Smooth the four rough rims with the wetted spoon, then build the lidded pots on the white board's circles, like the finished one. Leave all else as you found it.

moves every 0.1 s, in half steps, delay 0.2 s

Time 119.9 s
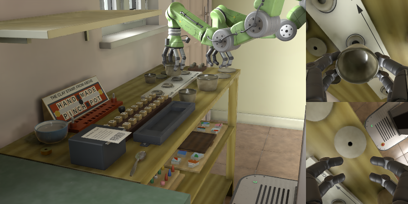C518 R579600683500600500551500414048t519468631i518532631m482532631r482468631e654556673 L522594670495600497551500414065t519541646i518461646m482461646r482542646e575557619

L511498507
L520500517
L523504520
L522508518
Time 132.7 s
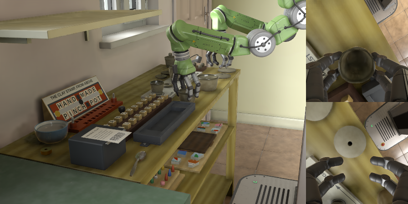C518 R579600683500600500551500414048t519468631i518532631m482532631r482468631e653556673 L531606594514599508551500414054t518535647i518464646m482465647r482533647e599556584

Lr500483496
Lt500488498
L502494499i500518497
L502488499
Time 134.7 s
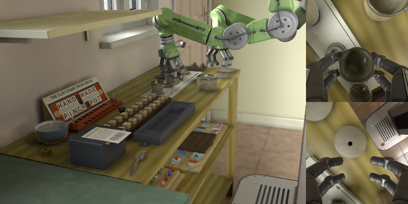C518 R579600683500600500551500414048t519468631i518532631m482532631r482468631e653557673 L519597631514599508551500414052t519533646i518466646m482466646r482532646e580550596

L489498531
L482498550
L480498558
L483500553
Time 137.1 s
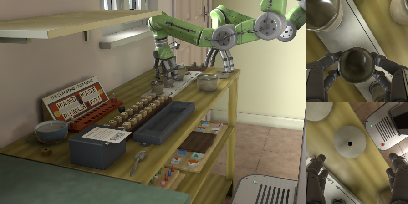C518 R579600683500600500551500414126t519427647i518574646m482573647r482426647e653557673 L513601645513599508551500414052t519533646i518466646m482466646r482532646e572552604

Rt500504501i500493502m500493502r500507502 Lt500501500i500499500m500498500r500501500
Rt500500499i500497500m500497500r500503500 L502500499t500502500i500498500m500498500r500502500
R501498496i500498499m500498499r500502499 L502496499t500503500i500497500m500497500r500502500
R495494483t500502499i500499498m500500498r500500498 L502490499t500508500i500491500m500492500r500509500
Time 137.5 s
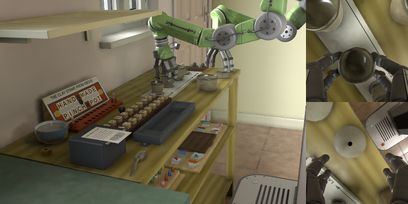C518 R579600683500600500551500414113t519436648i518565648m482565648r482435648e653557673 L513601645513599508551500414056t519535646i518464646m482464646r482534646e572552604

R487488466t500501501i500500499m500500499r500500499 L502484499t500508500i500492500m500492500r500509500
R476480443t500506501i500492501m500492501r500508501 L501470497i500495500
R466472423t499500500i500499500m500499500r500501500 L501456497r500504500
R460472412t500504500i500493501m500494501r500506501e453484496 L502456493e496486501
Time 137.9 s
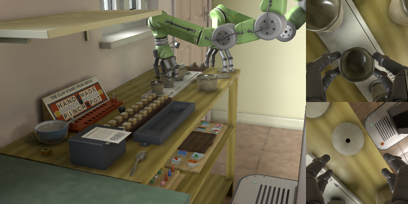C518 R578599680500600500551500414109t519437647i518562647m482563647r482437647e652556673 L513599646513599508551500414069t519542647i518457647m482458647r482541646e572551604

R459474408t500499499i500503499m500502499r500498499 L505466482498502501500
R458480406 L510480459497502503500
R460486404 L516490436497500505500
R460494406i500502500m500502500 L520498416496500508500
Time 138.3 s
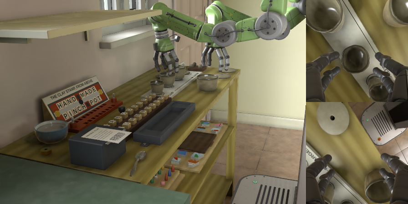C518 R569593660500600501551500414103t518440647i518559647m482559647r482441647e640553671 L514591643513599507551500414073t519545646i518456646m482456646r482544646e573548602

R462498411r500499500 L522504403496500508500
R470500430 L524510396496500508500
R479500452 L524514396494500506500
R489500478 L522516397494500506500
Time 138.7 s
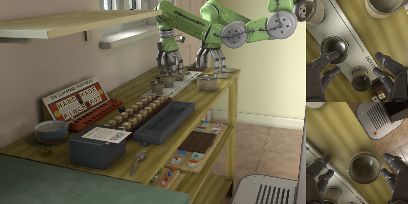C518 R560592641501600501551500414107t518439646i518562647m482562647r482439647e628553665 L518591625507600506551501414073t519545646i518456646m482456646r482544646e583550593

R498498494 L519516398494500506500
L514514397
Re500504500 L510512398495500504500e531496480
R501500502 L509510399495500504500
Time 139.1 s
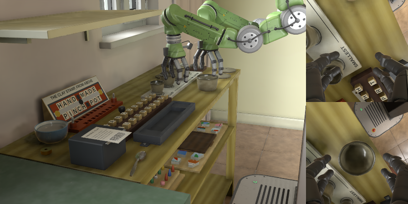C518 R558592637500600500551500414107t518439646i518562647m482562647r482438647e626553664 L521594604503600503551501414073t519545646i518456646m482456646r482544646e593553586

L506506404495500504500
L505500423
L504496446
L504498474498500501500
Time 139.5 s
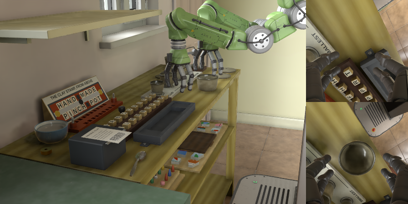C518 R558592637500600500551500414107t518439646i518562647m482562647r482438647e626554664 L522596585501600501551501414073t519545646i518456646m482456646r482544646e597552584

hold
hold
hold
hold
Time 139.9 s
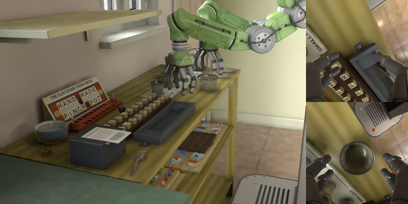C518 R558592637500600500551500414107t518439646i518562647m482562647r482438647e626554664 L523596578500600500551500414073t519545646i518456646m482456646r482545646e597552583

R504518501t500503500i500497500m500498500r500503500
R504536501t500506500i500495500m500496500r500505500
R504542501i500495500m500496500r500505500
R503536501i500495500m500495500r500505500
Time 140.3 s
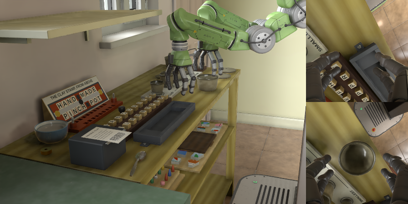C518 R558595637500600500551500414104t518440646i518560647m482561647r482440647e627556664 L523596578500600500551500414073t519545646i518456646m482456646r482545646e597552583

R503526501i500495500m500495500r500505500
R502516499t500501500i500495500m500495500r500505500
Rt500502500i500495500m500495500r500505500e508486504 L502498499
Rt500503500i500495500m500495500r500505500
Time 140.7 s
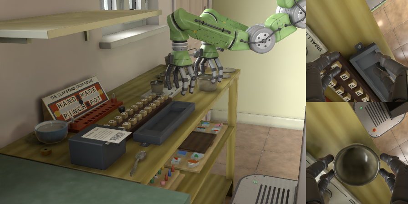C518 R558601637500600500552500414095t518445646i518555647m482556647r482445646e627559664 L523596578500600500551500414073t519545646i518456646m482456646r482545646e597552583

R503500501t500504500i500495500m500495500r500505500
Rt500504500i500495500m500495500r500501500
Rt500504500i500495500m500495500
Rt500503500i500495500m500495500
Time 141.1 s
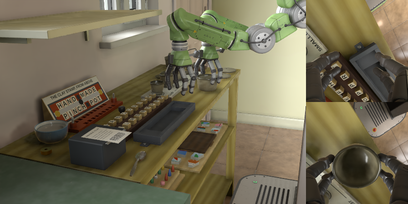C518 R558603637500600500551500414084t518448646i518549647m482549647r482450646e628559665 L523596578500600500551500414073t519545646i518456646m482456646r482545646e597552583

R503498501t500504500i500500501m500501500
Rt500501500i500497500m500497500r500504500
Rt500505500i500490499m500490499r500511500
R503490501t500510500i500482498m500482499r500518500
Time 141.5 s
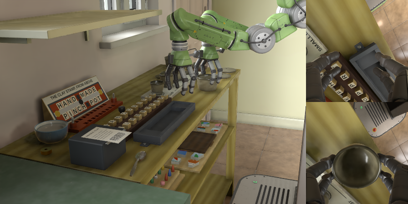C518 R558603637500600500551500414080t518451646i518547647m482548647r482450646e628559665 L523596578500600500551500414073t519545646i518456646m482456646r482545646e597552583

R501482502t500512500i500481498m500481498r500519499
R499470511m500482499
R495462525
R490454549
